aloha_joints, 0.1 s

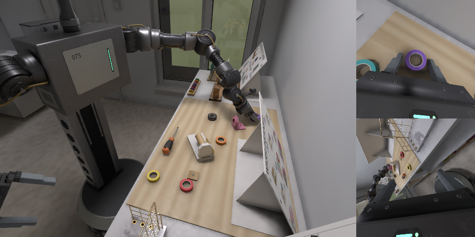R joints -33 70 48 126 -66 21 141, 378 -409 193, 42 65 -63, -17 -63 -76, 110. L joints 88 42 -124 75 -37 -35 -25, 694 501 25, 59 40 -71, 56 -83 0, 66. Torso joints 679. Base. Camera 825 -440 641, -45 67 -59, 84 55 -2
[1.531, 0.738, -2.172, 1.307, -0.649, -0.607, -0.431, 0.60, -0.578, 1.221, 0.840, 2.199, -1.158, 0.369, 2.469, 1.00, 0.679, 0.000, 0.000, 0.000]

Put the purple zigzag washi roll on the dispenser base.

[1.533, 0.740, -2.172, 1.313, -0.650, -0.610, -0.430, 0.60, -0.578, 1.220, 0.840, 2.200, -1.158, 0.369, 2.468, 1.00, 0.679, 0.000, 0.000, 0.000]
